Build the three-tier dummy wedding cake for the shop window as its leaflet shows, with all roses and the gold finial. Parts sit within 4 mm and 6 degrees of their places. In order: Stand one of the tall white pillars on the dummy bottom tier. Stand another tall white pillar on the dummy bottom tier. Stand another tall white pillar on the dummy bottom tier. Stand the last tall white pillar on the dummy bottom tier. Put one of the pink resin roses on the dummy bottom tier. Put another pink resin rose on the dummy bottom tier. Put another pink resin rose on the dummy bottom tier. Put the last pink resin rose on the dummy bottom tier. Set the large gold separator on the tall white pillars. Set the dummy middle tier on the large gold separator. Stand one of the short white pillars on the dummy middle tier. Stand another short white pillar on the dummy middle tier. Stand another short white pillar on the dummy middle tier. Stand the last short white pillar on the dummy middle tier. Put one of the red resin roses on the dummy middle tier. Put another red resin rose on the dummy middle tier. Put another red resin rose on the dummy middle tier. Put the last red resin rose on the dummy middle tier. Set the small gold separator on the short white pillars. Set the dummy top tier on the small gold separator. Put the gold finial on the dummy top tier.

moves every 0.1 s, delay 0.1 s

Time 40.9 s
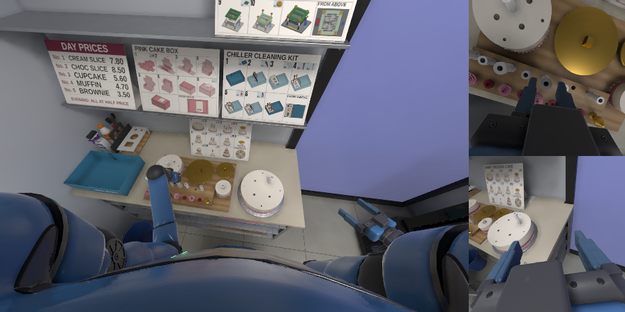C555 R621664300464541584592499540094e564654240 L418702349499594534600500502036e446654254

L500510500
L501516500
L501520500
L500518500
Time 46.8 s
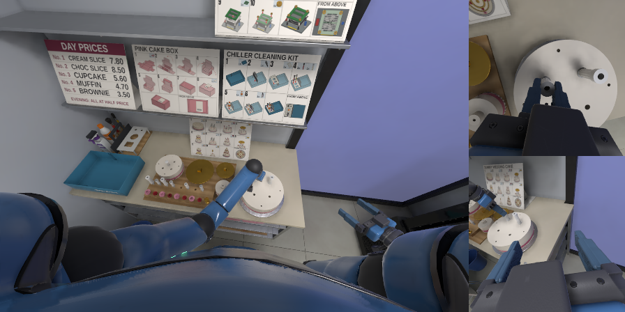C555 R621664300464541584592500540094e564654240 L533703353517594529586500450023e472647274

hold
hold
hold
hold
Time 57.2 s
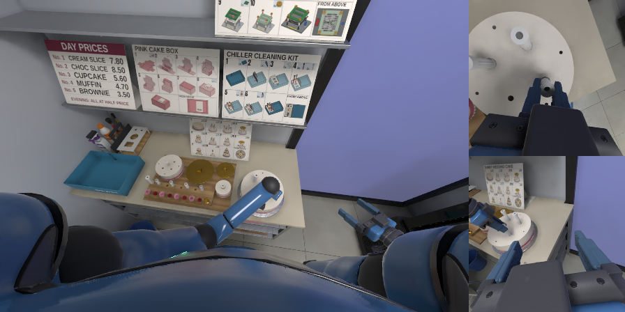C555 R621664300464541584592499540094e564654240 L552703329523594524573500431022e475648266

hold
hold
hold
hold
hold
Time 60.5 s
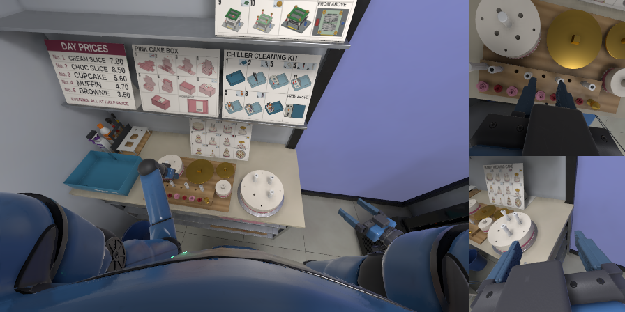C555 R621664300464540584592500540094e564654240 L415691349505594534599499488036e444654256

L443502508500492501500
L444502508500492501500
L445502508500491500500
L446504508500491500500
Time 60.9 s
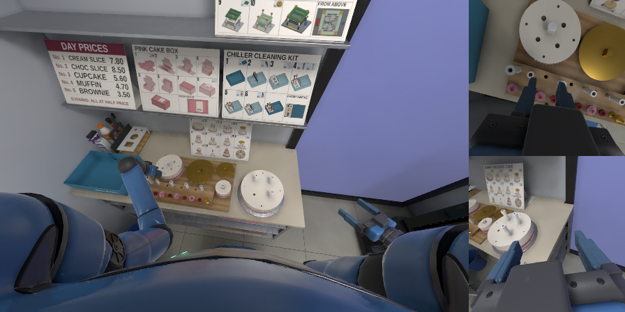C555 R621664300464541584592499540094e565654240 L391692353501594534600500500036e436651266

L455513507500493501500
L467523505
L482523502
L494517500
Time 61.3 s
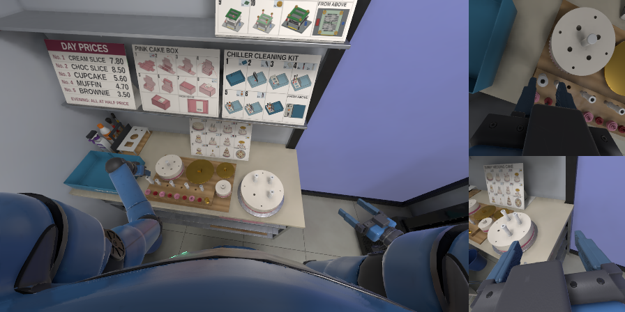C555 R621664300464541584592499540094e565654240 L374699355498594534600499508036e426647273

L499509500
hold
hold
hold
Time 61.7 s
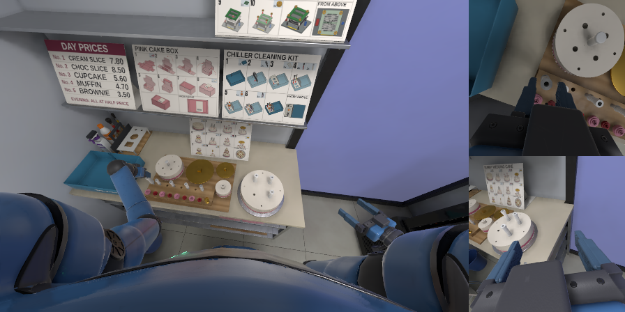C555 R621664300464541584592499540094e564654240 L372703355497594534600500508036e425647274

hold
hold
L501504500
L501510500
L500516500
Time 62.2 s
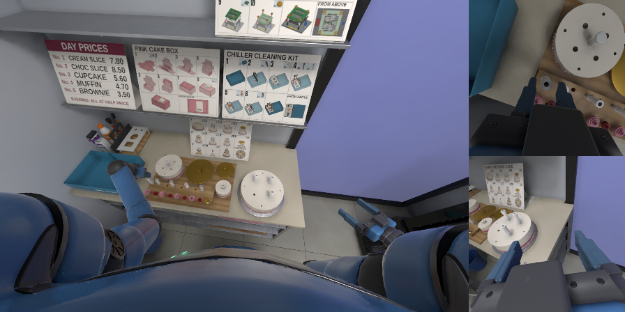C555 R621664300464541584592499540094e565654240 L373703355497594534600500508036e425647274

L500520500
L500517500
L500512500
L500506500
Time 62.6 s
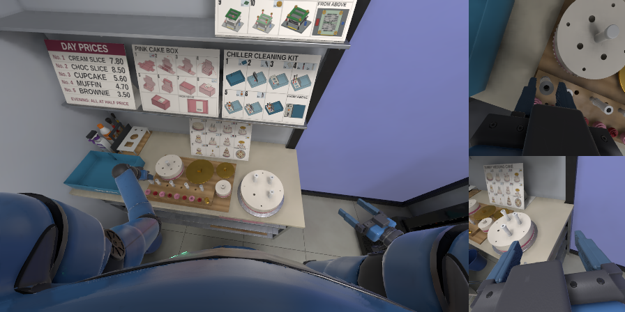C555 R621664300464541584592499540094e564654240 L373710355497594534600500508036e425647274

hold
hold
L500499499500499500464
hold
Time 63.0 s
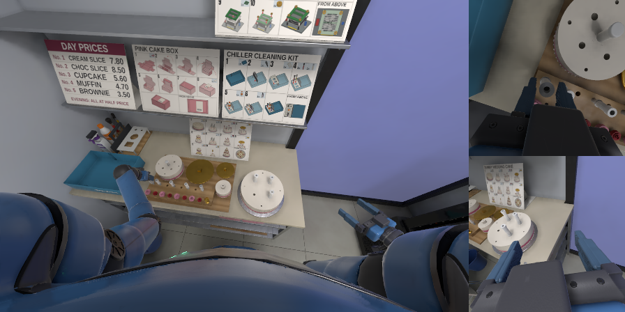C555 R621664300464541584592499540094e564654240 L373713355497594534600500508036e425647274

L500500500500500500500
hold
hold
hold
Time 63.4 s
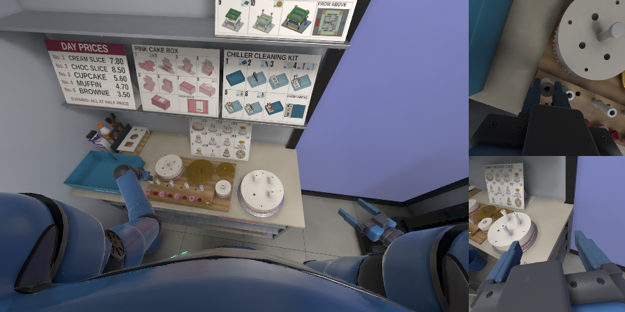C555 R621664300464541584592499540094e565654240 L373713355497594534600500508023e425647274

hold
hold
L500493500
L500484500
L500472500
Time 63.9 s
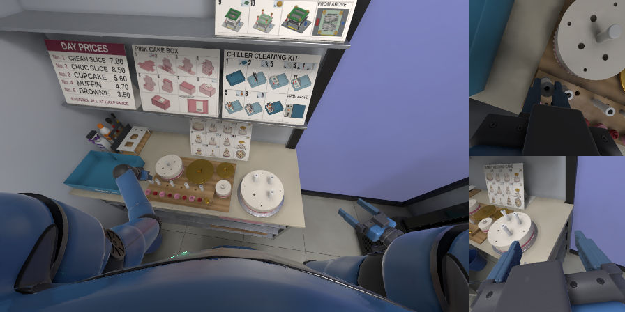C555 R621664300464541584592499540094e565654240 L373711355497594534600500508022e425647274

L501461499
L509454498
L519455497500501500500
L534469496500504499500
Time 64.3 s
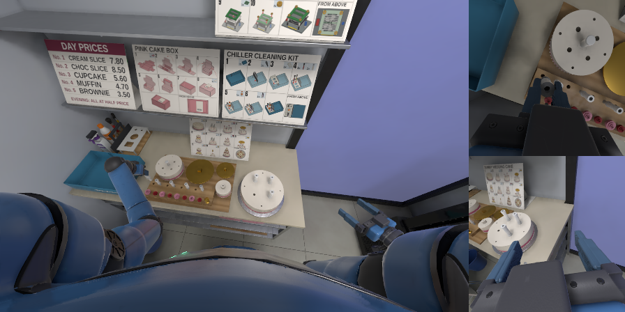C555 R621664300464541584592499540094e565654240 L376693355497594534600501508022e427648273

L548485494500508499500
L554494492500509500500
L556497492500508500500
L556499492500507499500
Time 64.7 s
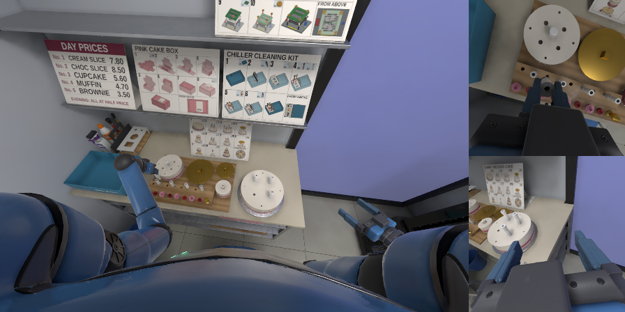C555 R621664300464541584592499540094e564654240 L396686352500594535600501498022e435651267

L556499492500507499500
L556499491500508499500
L556499491500508499500
L556499492500507499500
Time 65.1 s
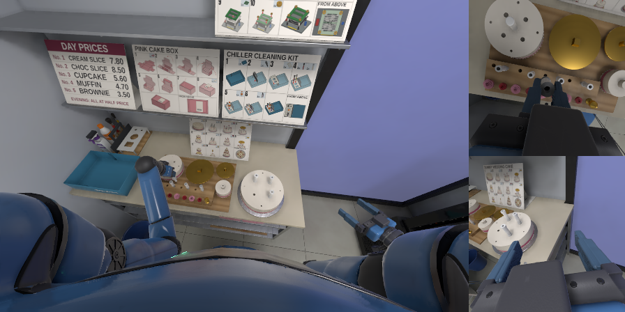C555 R621664300464541584592499540094e564654240 L420686348504594534599500487022e444654258

L556499492500507499500
L556498492500508500500
L556498492500508500500
L556499492500507499500
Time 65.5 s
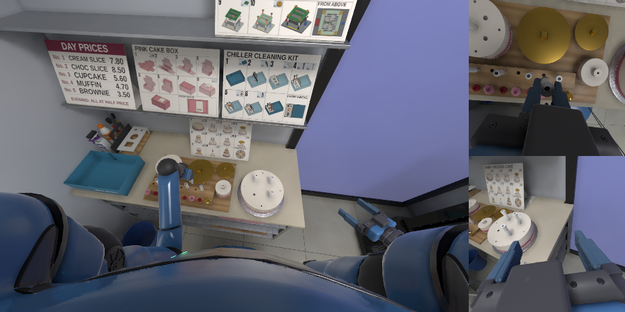C555 R621664300464541584592499540094e564654240 L445685345507594534597501476022e448654250

L556499492500507499500
L556498492500508499500
L556499492500508499500
L556499492500508499500
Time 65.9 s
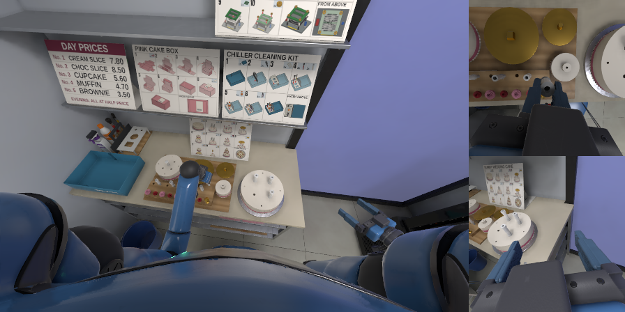C555 R621664300464541584592499540094e564654240 L469684341511594532594501466022e449654247

L556498492500508499500
L556498492500507499500
L556498492500507499500
L557498492499508499500
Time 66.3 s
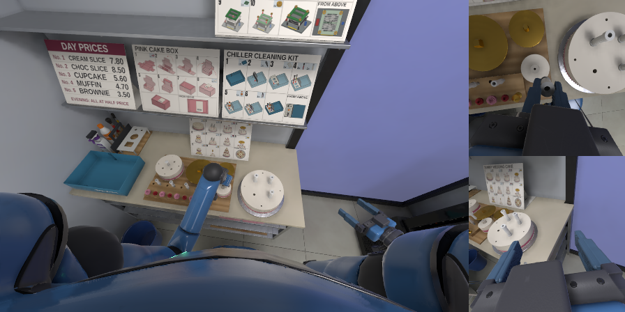C555 R621664300464541584592499540094e564654240 L493684337515594531590501456022e451654250

L557499492499508499500
L556499492500508499500
L554501492500509499500
L545511493500506500500
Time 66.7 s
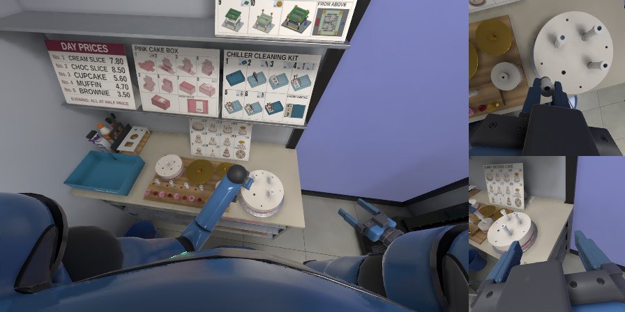C555 R621664300464541584592499540094e564654240 L517683334519594529584500446022e457653257

L533521495500503500500
L519522497
L507517499500501499500
L501509500
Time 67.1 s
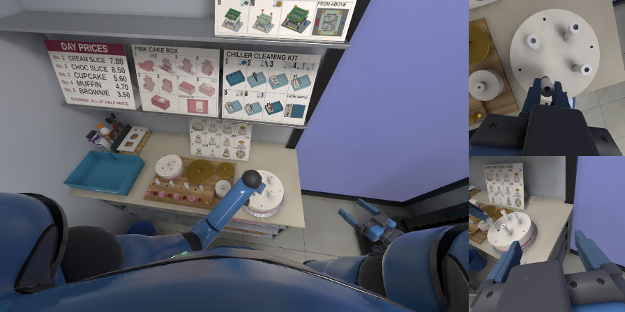C555 R621664300464541584592500540094e564654240 L529690332519594528582501442022e463652260

hold
L500500500
hold
L501501500
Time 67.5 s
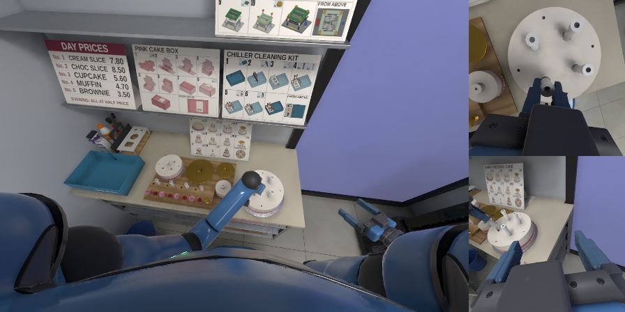C555 R621664300464541584592499540094e565654240 L530693332520594528581500442022e463652260

L500504500
L500509500
L500515500
L500519500
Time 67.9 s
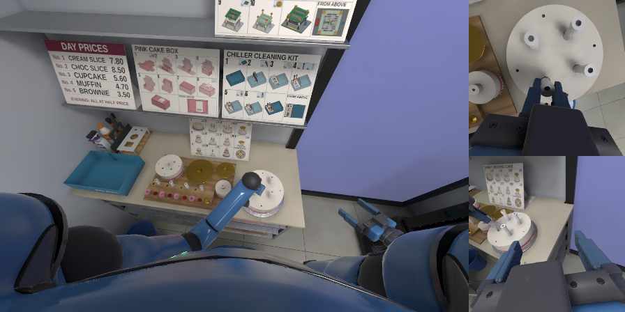C555 R621664300464541584592499540094e564654240 L530696332520594528581500442022e462652260

L500519499
L500515499500500500514
L500509500
hold
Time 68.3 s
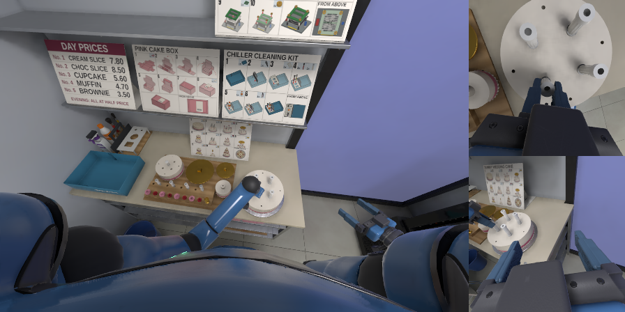C555 R621664300464541584592499540094e564654240 L530703332520594528581500442022e462653259

hold
hold
hold
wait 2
L500493500
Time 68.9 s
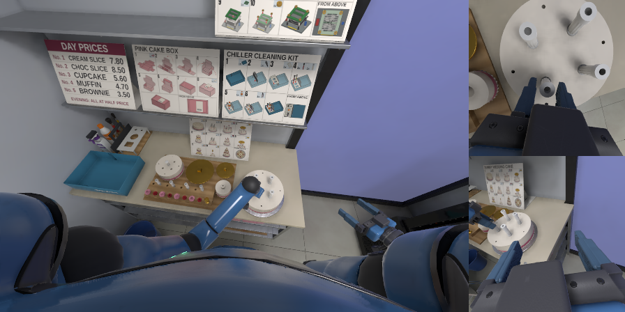C555 R621664300464541584592499540094e564654240 L530703332520594528581500442036e462653259

L499484500
L495471500
L488464499500501500507
L472475499500504500500
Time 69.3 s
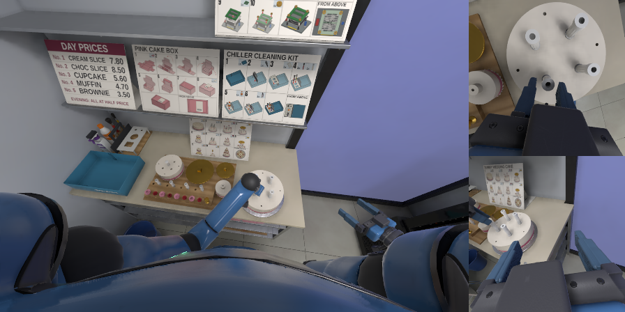C555 R621664300464541584592500540094e564654240 L528694332520594528581500441036e462653259

L456492499500506500500
L447504499500507500500
L445510499500508500500
L446513499500508500500
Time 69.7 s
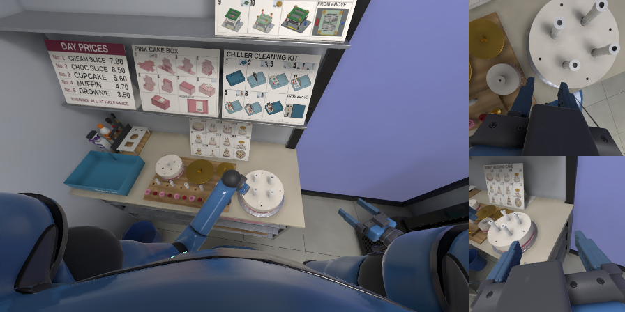C555 R621664300464540584592500540094e564654240 L512691332523594526576500435043e453654253

L446513498500507501500
L447512498500507501500
L447512499500507501500
L446513499500507501500
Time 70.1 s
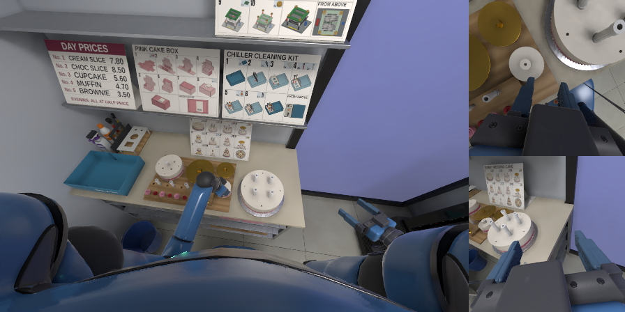C555 R621664300464540584592499540094e564654240 L485697331526594523567499426043e447654243

L446513499500507501500
L446513499500507500500
L446513499500508500500
L446513499500508501500
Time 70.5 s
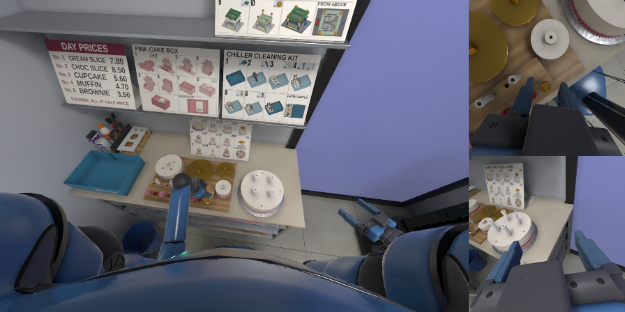C555 R621664300464540584592499540094e565654240 L462702330529594520558499419043e449654239

L448515499500508502500
L458523499500506501500
L470530499500503501500
L483526500
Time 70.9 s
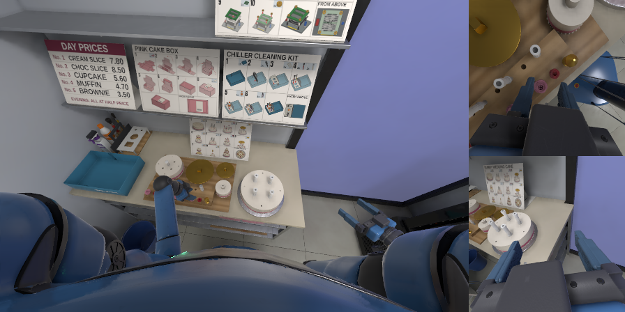C555 R621664300464541584592499540094e565654240 L442711329531594517549500413043e449654243

L493518500
L498509500
L500503500
hold
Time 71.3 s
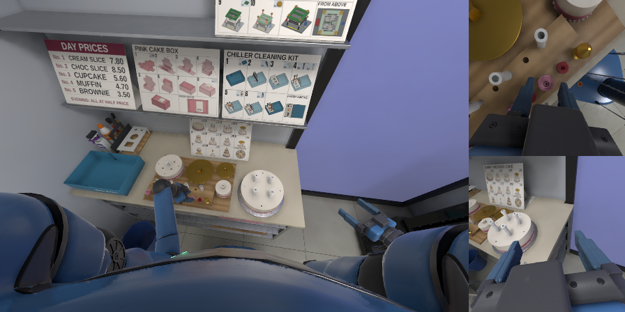C555 R621664300464541584592499540094e565654240 L439718329530594517549500413043e449655245

hold
L500504500
L500509500
L501514500
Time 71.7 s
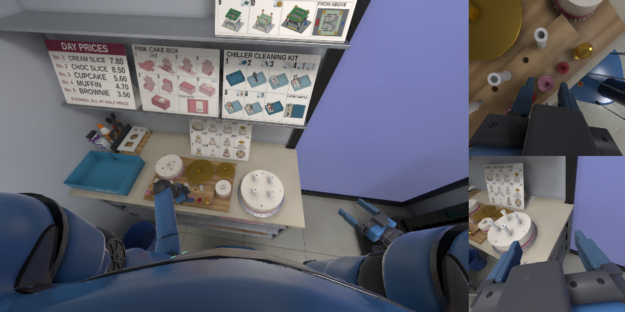C555 R621664300464541584592499540094e564654240 L439719329530594517549500413043e449655245

L501518500
L500516500
L500510500
L500505500
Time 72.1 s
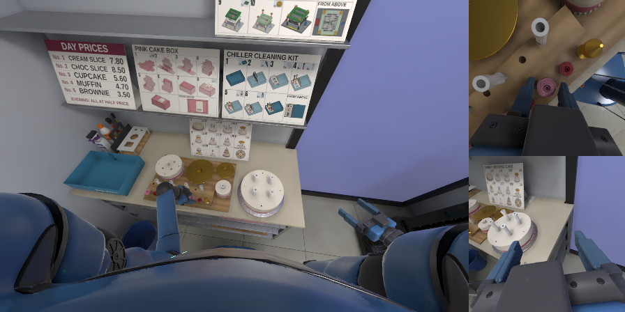C555 R621664300464541584592499540094e564654240 L439726330530594517549500413043e448655246

hold
hold
L500500499500500500460
L500500499499500500460
L500500500500500500460
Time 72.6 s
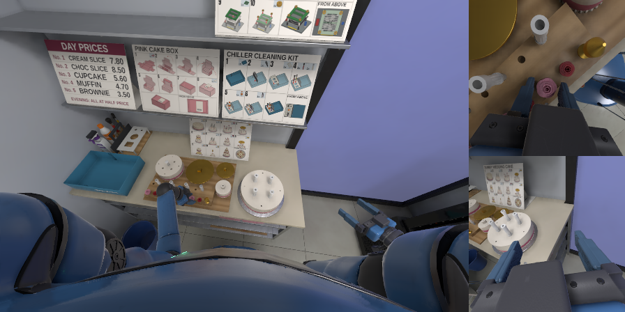C555 R621664300464541584592499540094e564654240 L439727329530594517549500413043e448655246

L500500500500500500460
hold
L500500500
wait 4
L500494500
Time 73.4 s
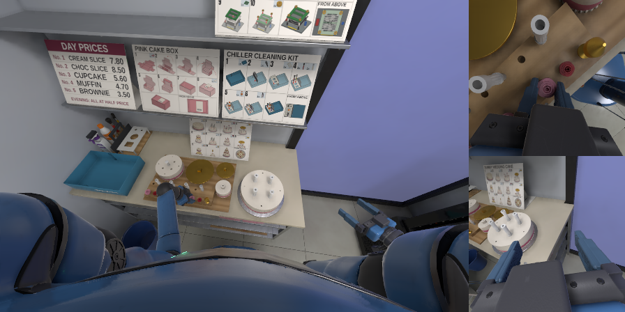C555 R621664300464541584592499540094e564654240 L439727329530594517549500413031e448655246

L500486500
L502474501
L507465503
L520465507500498500500
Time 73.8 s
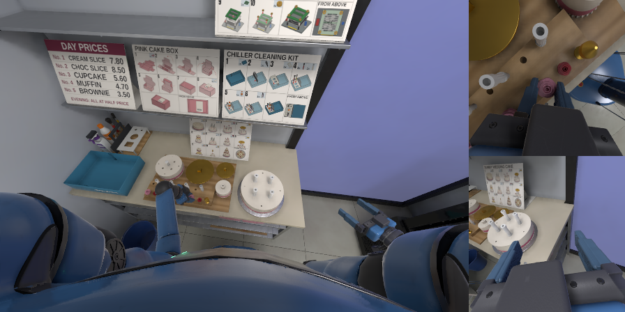C555 R621664300464541584592499540094e565654240 L439720330530594517549500413031e449655245

L534471511500495500500
L543480515500494499500
L548487517500493499500
L549489518500493499500
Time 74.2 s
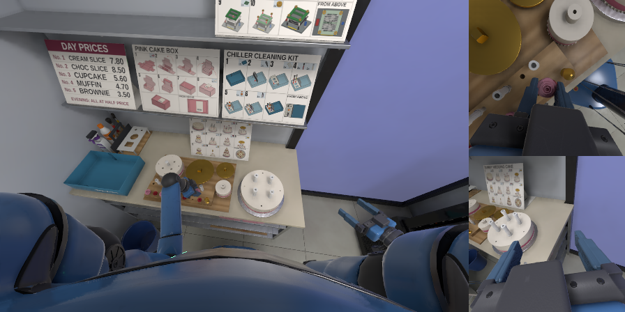C555 R621664300464541584592499540094e564654240 L452708334528594518554500416031e449655245

L549489518500493499500
L549490518500493499500
L550490518501493499500
L550490517501494500500
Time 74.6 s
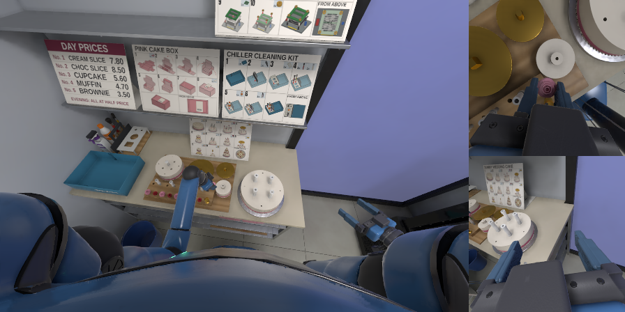C555 R621664300464541584592499540094e564654240 L471704341526594521562500422031e449654250

L549490517500494500500
L549489518500493499500
L549489518500493499500
L549490517500493500500
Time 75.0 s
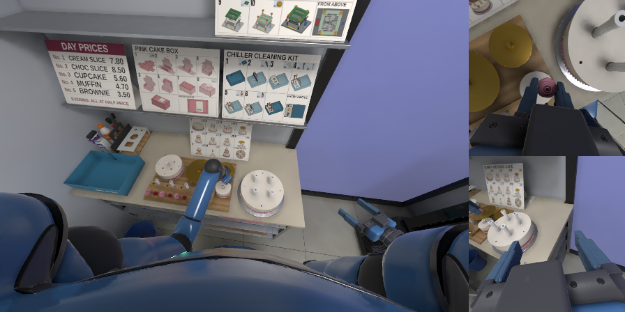C555 R621664300464541584592499540094e564654240 L495699350524594524571500429031e454653261

L549490517500493500500
L549489517500494499500
L548489517500494499500
L548489516500493500500
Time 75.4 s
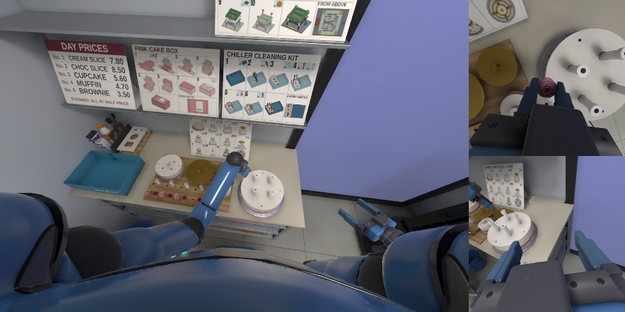C555 R621664300464541584592499540094e564654240 L517695357521594526578500437031e465649273

L548491516500493500500
L546499516501494499500
L541509514501494499500
L526524509500496500500
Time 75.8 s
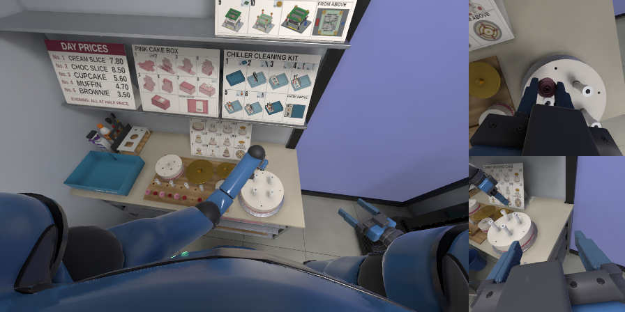C555 R621664300464541584592499540094e564654240 L538692365518594528584500445031e479640285

L511534504
L502530500
L498519499
R499499499 L497509500
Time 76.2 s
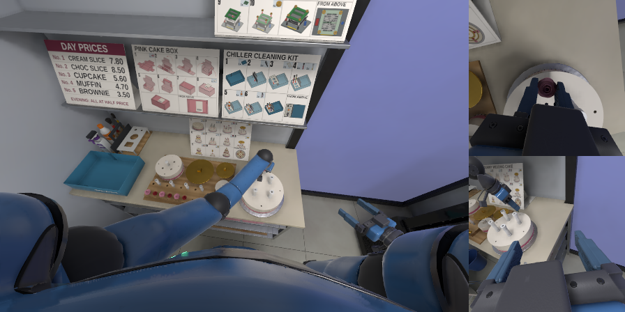C555 R621664300464541584592500540094e564654240 L546704367517594529586500449031e485634290

hold
L500500500
hold
hold
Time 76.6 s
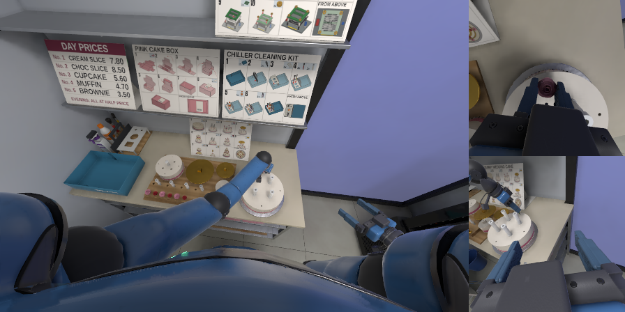C555 R621664300464541584592499540094e564654240 L545706367517594529586500448031e485634290

hold
L500503500
L500506500
L500510500
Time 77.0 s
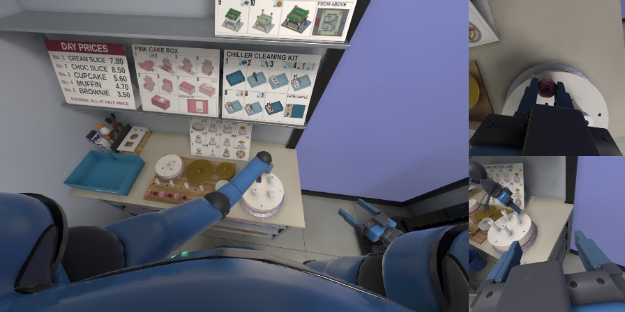C555 R621664300464541584592499540094e564654240 L545707367517594529586500448031e485634290

L500513500
L500512500
L499509499500500500512
L499505500
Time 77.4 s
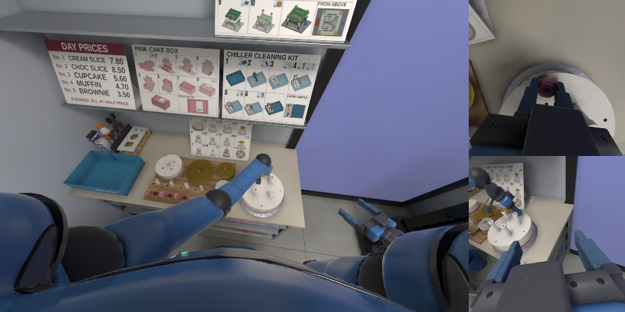C555 R621664300464541584592500540094e564654240 L546712367517594529586500448031e487632292

L500502500
hold
hold
hold
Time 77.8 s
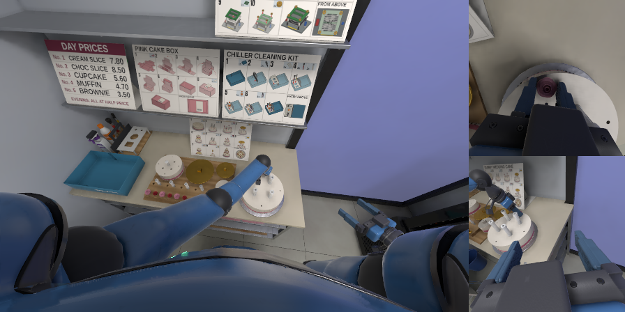C555 R621664300464541584592499540094e564654240 L546713367517594529586500448043e487632292

hold
hold
L500493500
L500485500
L499473500
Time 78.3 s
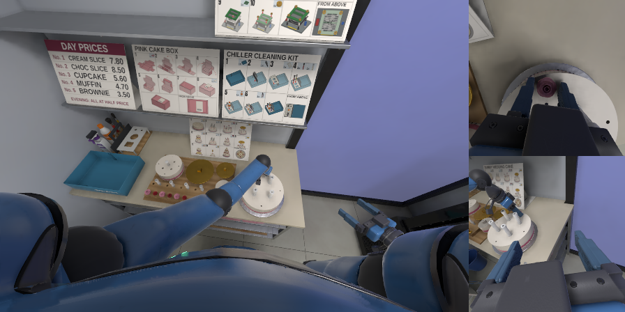C555 R621664300464541584592500540094e564654240 L546712367517594529586500448043e487632292

L498463499
L489459497
L478462494500499500500
L470477492500493500500
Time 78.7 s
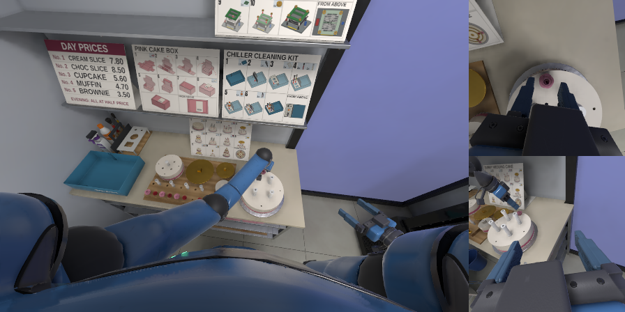C555 R621664300464541584592500540094e564654240 L544698367517594529586500448043e483637288

L465493491500486500500
L457503490500484500500
L451507488500484500500
L448508487500485500500
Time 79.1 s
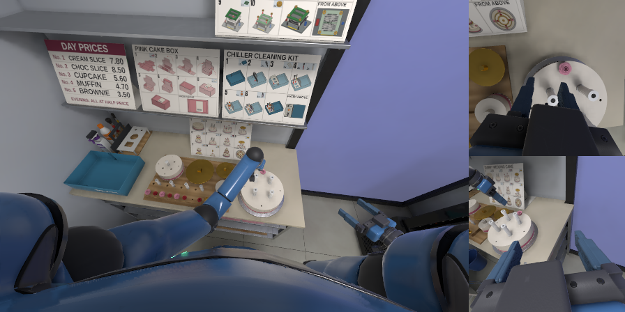C555 R621664300464540584592500540094e564654240 L528692363513594532593500463043e474644280

L448508487500485501500
L447507487499485501500
L448507487500485500500
L448508487500485500500
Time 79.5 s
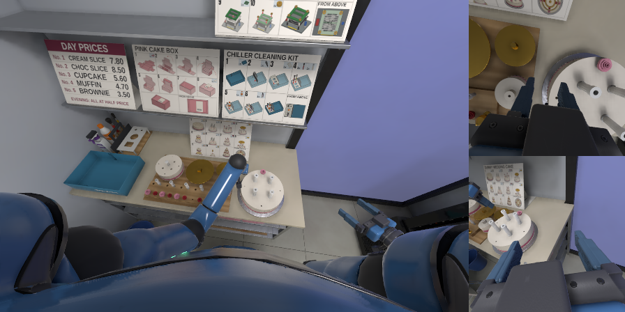C555 R621664300464540584592499540094e564654240 L505695357505594534599500485043e462650269

L448508487500485501500
L448507486500485501500
L448507486500485500500
L448507486500485500500
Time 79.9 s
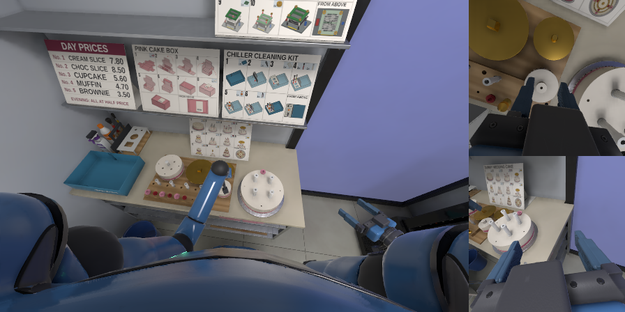C555 R621664300464541584592500540094e564654240 L482699351497594534600500508043e453654258

L448507486500485501500
L448507487500485501500
L448507487500485501500
L448507486500485501500
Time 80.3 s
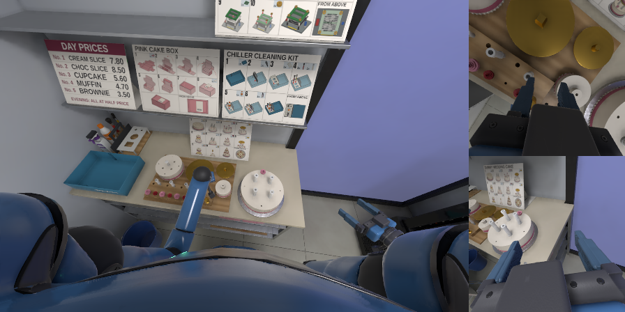C555 R621664300464540584592499540094e564654240 L459702345490594533595499531043e449654248

L448507486500485500500
L448507486500485500500
L449507486500485501500
L456506488500484501500
